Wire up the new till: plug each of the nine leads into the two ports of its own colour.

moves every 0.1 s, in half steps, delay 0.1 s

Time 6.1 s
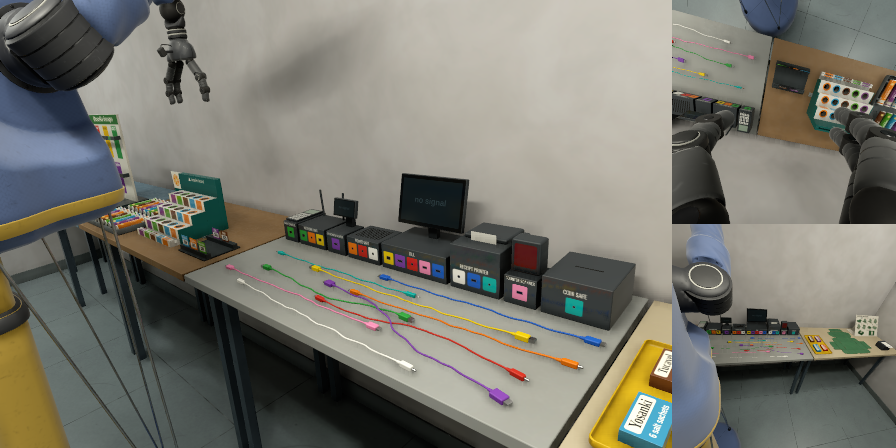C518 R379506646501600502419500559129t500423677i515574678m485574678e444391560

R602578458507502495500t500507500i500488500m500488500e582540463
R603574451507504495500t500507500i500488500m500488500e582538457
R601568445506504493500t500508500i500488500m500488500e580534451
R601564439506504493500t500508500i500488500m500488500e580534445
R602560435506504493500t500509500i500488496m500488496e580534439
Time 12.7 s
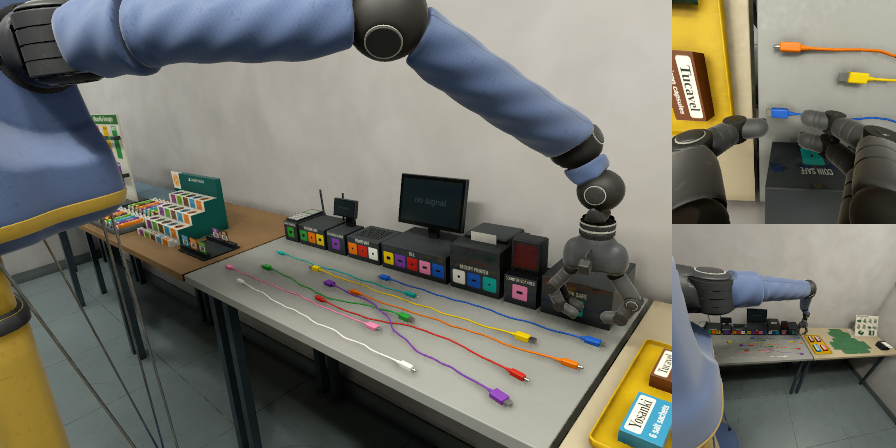C518 R614625454502600503429500571036t500470659i515528660m485528660e515479435

hold
hold
R496496501500500500500
hold
R496496500
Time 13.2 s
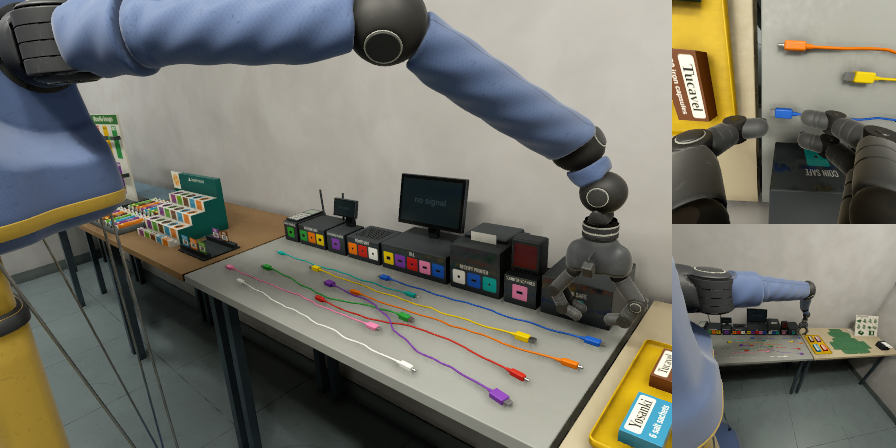C518 R615626453502600503429500571036t500470659i515528660m485528660e515481436

R496496500t500503500i500497500m500497500
R503506497t500504499i500498499m500498499
R511522494t500502500i500498500m500498500e506558545
R518540491t500503498i500497499m500497499
R524552489499502498500t500500501i500499501m500499501
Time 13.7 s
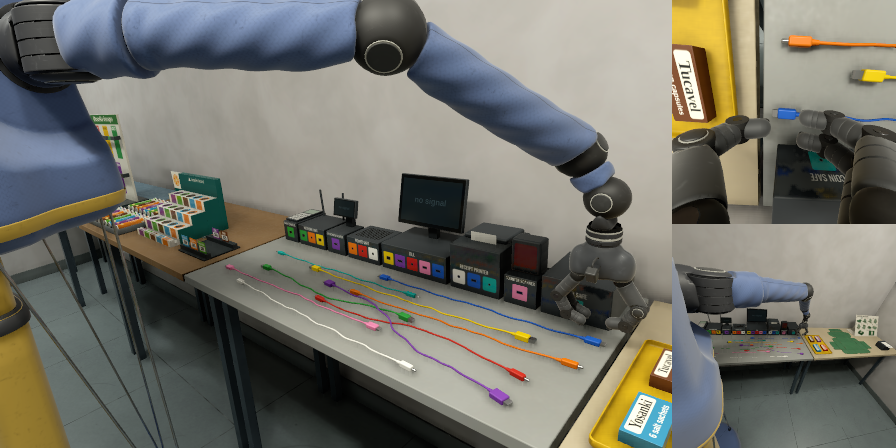C518 R617629453502600503429500571031t500473658i515526659m485526659e515484439

R517546494t500502499i500498499m500498499
R504534494t500499501i500501501m500501501e495580544
R490516489e493556515
R479510482m500501501
R473510474i500504505
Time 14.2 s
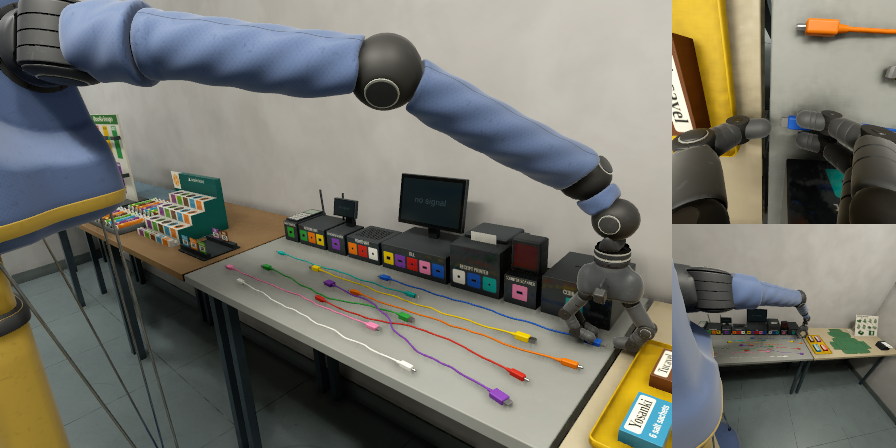C518 R619638451502600503430500571028t500473658i515523656m485525660e515498447

R472508472i500505506e494512472
R477502479i500506507e496516478
R485492488i500508507
R492478496500506500500i500508507
R494464500499514498500i500508506
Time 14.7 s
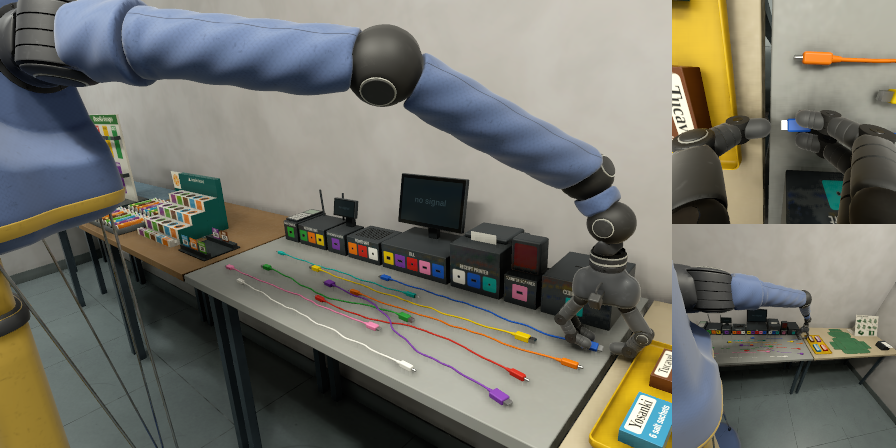C518 R616637446502600503430500571029t500473659i515524659m485525660e514496437

R492462503499530498500i500506504
R491470503501548497500i500499498
R491482503503560497500i500496496
R491490503500566496500
R492492503500566496500
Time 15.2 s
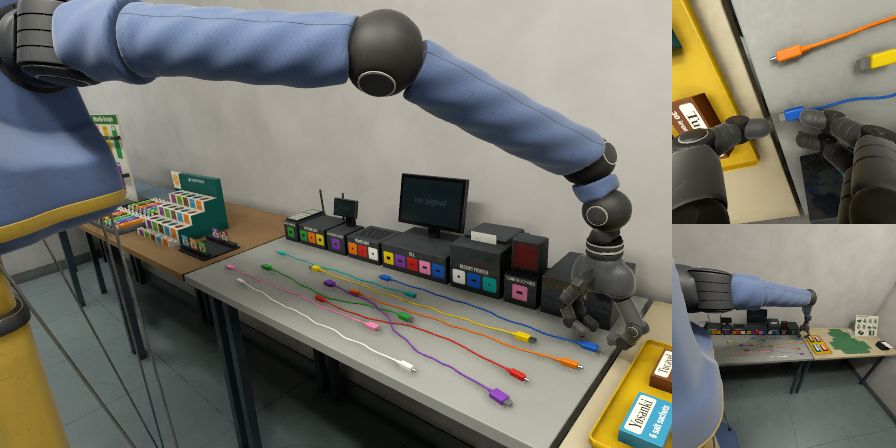C518 R615631447505600502461500592031t500473659i515527661m485526660e512491430

R493492505501566497500
R492492503501566497500
R493492505500566496500
R492490503500564496500
R492490503499566496500
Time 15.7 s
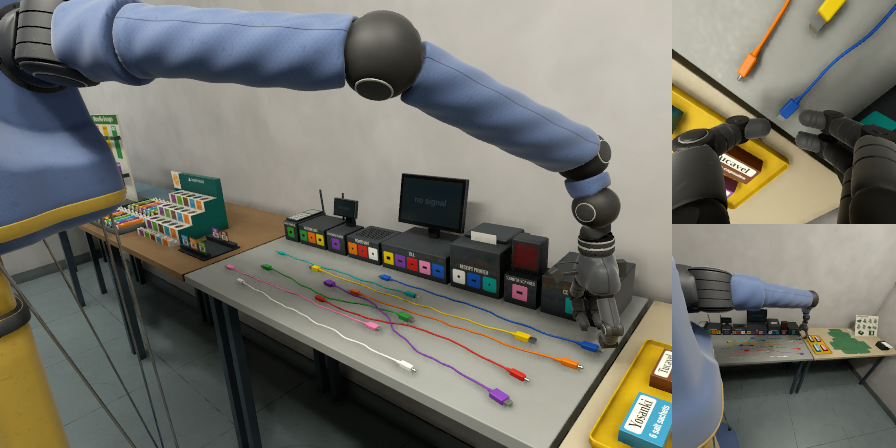C518 R614631448509600498520500598031t500473659i515526660m485526660e511492426

R492494503499566496500e509516531
R491498505499564496500
R494496507499552498500
R493498505499538498500
R494498502499520498500
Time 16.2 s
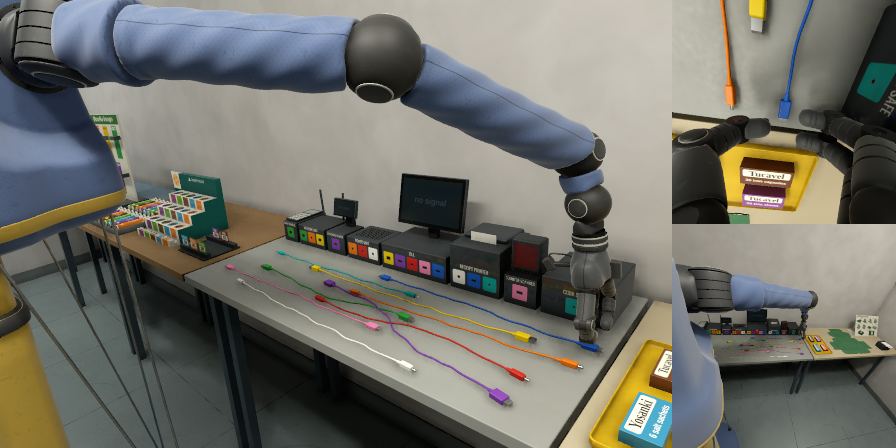C518 R613630449508599493567500574031t500473659i515526660m485526660e511493427

hold
R496494500500500500500
hold
R496496501t500502500i500497500m500498500
R495502504501500502500t500502499i500497499m500497499
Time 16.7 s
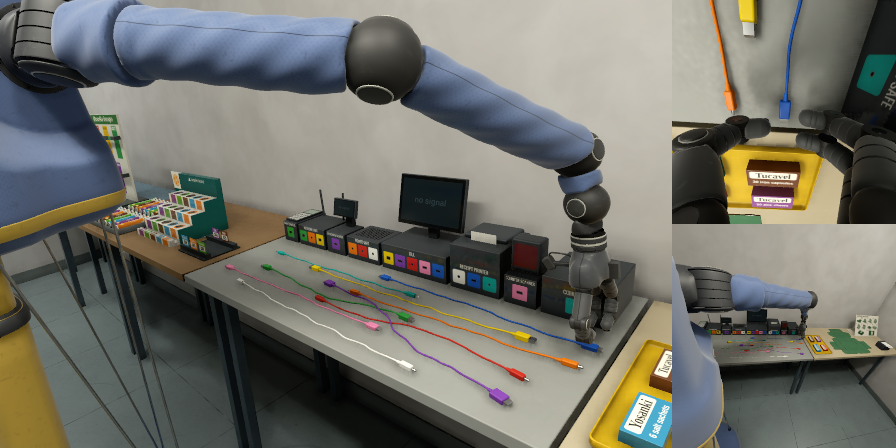C518 R613630449508599492571500570031t500473659i515526660m485526660e511494427

R491510505t500502500i500498500m500498500
R488522507503500501500t500503499i500497499m500497499
R486530507503500503500t500501500i500499500m500500501
R488532507
R490526508i500501500m500501500
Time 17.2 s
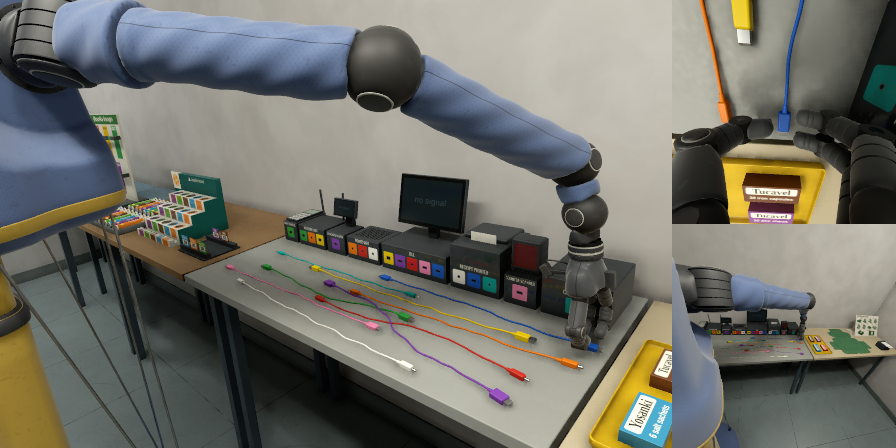C518 R611636451506600494571500570024t500476658i515523660m485523660e512497430

R492518503
R494508500
hold
R496502500i500501502
R496502500t500499501i500501503
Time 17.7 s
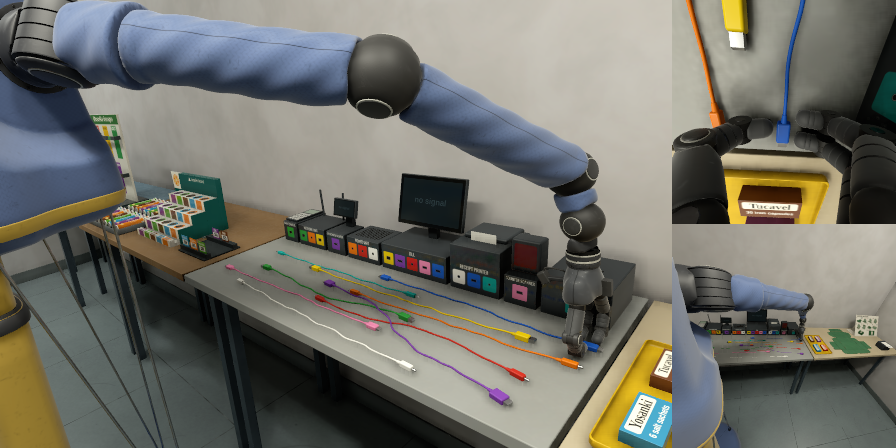C518 R611640451506600494571500570025t500476658i515523658m485523660e512499432

Ri500502503
Rt500503501i500499503m500497500
Rt500505500i500497502m500495500
hold
Rt500503500i500497501m500495500
Rt500503500i500497501m500495500
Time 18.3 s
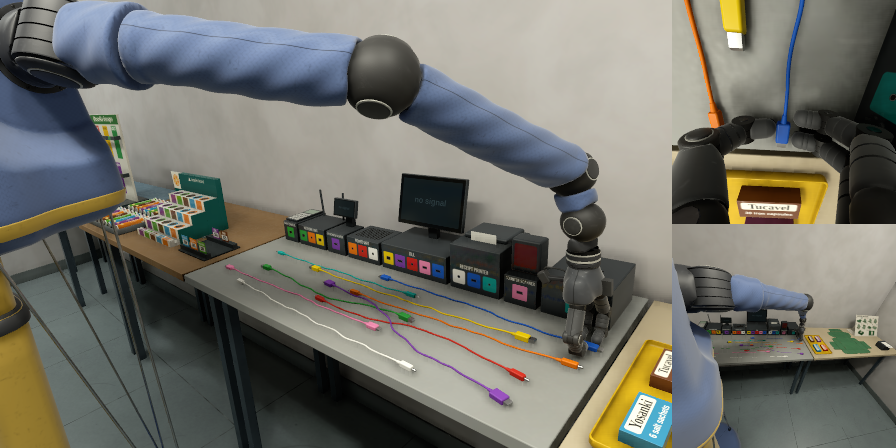C518 R611640452506600494571500570018t500480658i515520658m485520660e512500432

Ri500497502m500495500
Rt500498501i500497502m500501500
Ri500497502
Ri500497502
Ri500497502
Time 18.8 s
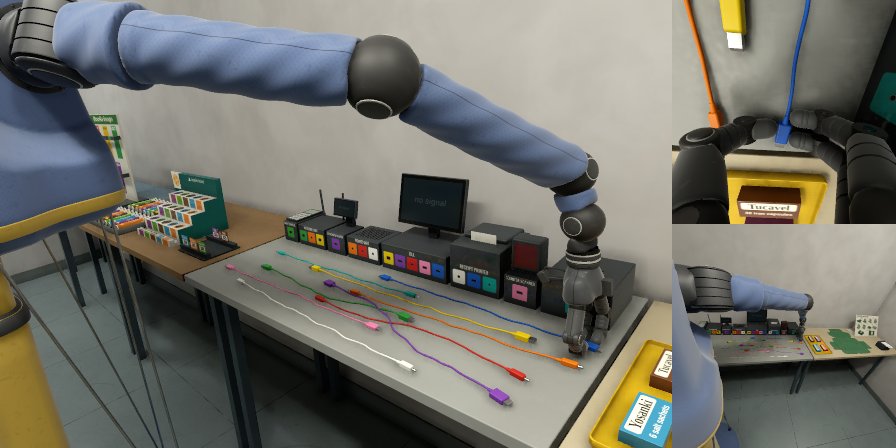C518 R611640452506600494571500570013t500481658i515515658m485517660e512500432

Ri500497502
Ri500497502
Ri500497501
Ri500500501
Rt500507497i500497499m500494498
